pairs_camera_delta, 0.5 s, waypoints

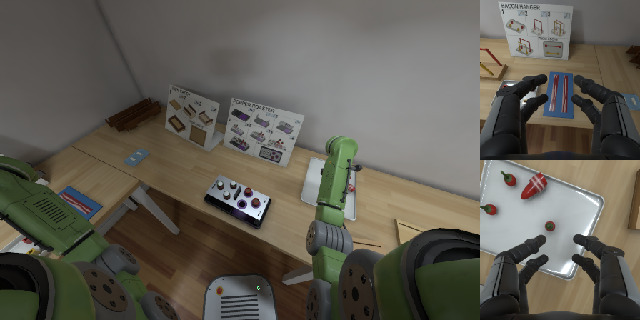R 419 118 732, 28 63 72, -8 76 -64, 41, tips 19 -29 147, 18 29 147, -18 28 147, -18 -29 147. L -700 73 499, -76 14 64, 38 -71 60, 40, tips 18 28 147, 18 -28 147, -18 -28 147, -18 28 147. Base. Camera 741, 0 -65 -76

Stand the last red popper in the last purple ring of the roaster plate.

R: position x=+109 y=-6 z=+20 rotation rx=+1.2 ry=+18.7 rz=+28.0 grip=-1 thumb thumb_x=+0 thumb_y=+0 thumb_z=+0 index index_x=+0 index_y=+0 index_z=+0 middle middle_x=+0 middle_y=+0 middle_z=+0 ring ring_x=+0 ring_y=+0 ring_z=+0 | L: position x=+1 y=+0 z=+0 grip=+1 thumb thumb_x=+0 thumb_y=+1 thumb_z=+0 index index_x=+0 index_y=+0 index_z=+0 middle middle_x=+0 middle_y=+0 middle_z=+0 ring ring_x=+0 ring_y=+0 ring_z=+0 | base forward=+0 left=+0 turn_left=+0.0
